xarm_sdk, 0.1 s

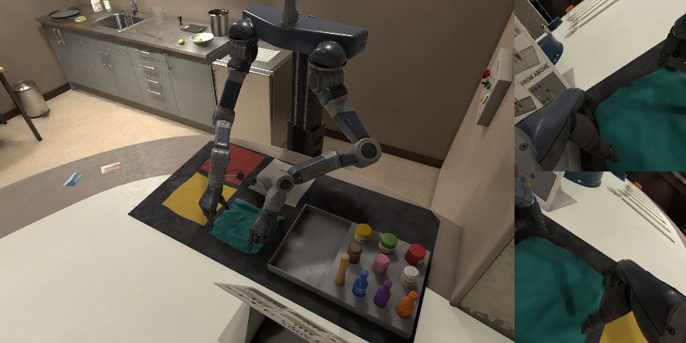R 568 102 32, -4 11 -99, 97 24 -1, 71, tips 15 -13 123, 15 102 125, 6 44 74, -10 40 66, -21 39 60. L 533 277 33, 2 -12 -99, -98 -22 1, 72, tips 15 12 123, 15 -105 124, 6 -44 74, -10 -40 66, -21 -39 59. Base. Camera 1016 788 989, -52 -53 -67, -69 72 -4
right.set_servo_cartesian([567.9, 101.6, 31.7, -179.2, -6.9, 103.8])
right.set_gripper_position(627)
right.move_thumb(15.4, -12.5, 122.9)
right.move_index(15.3, 102.5, 124.7)
right.move_middle(6.5, 44.0, 74.1)
right.move_ring(-10.2, 40.5, 66.5)
right.move_little(-21.2, 38.9, 59.7)
left.set_servo_cartesian([532.7, 276.9, 32.7, 179.4, -6.9, -77.4])
left.set_gripper_position(635)
left.move_thumb(14.8, 12.1, 122.9)
left.move_index(14.7, -105.5, 123.7)
left.move_middle(6.2, -43.7, 74.3)
left.move_ring(-9.9, -39.8, 66.5)
left.move_little(-21.1, -38.9, 59.4)
base.move(0.0, 0.0, 0.0)

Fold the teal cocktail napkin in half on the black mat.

right.set_servo_cartesian([569.7, 86.8, 31.9, -179.1, -6.9, 102.7])
right.set_gripper_position(630)
right.move_thumb(15.5, -12.5, 122.9)
right.move_index(15.3, 105.7, 123.5)
right.move_middle(6.5, 43.9, 73.7)
right.move_ring(-10.3, 40.5, 66.4)
right.move_little(-21.0, 39.4, 59.3)
left.set_servo_cartesian([536.4, 263.1, 31.9, 179.3, -6.9, -78.4])
left.set_gripper_position(637)
left.move_thumb(15.0, 12.6, 123.0)
left.move_index(14.4, -106.2, 123.5)
left.move_middle(6.2, -43.2, 74.7)
left.move_ring(-10.0, -39.8, 66.4)
left.move_little(-20.8, -38.8, 59.5)
base.move(1.1, 5.1, 0.7)
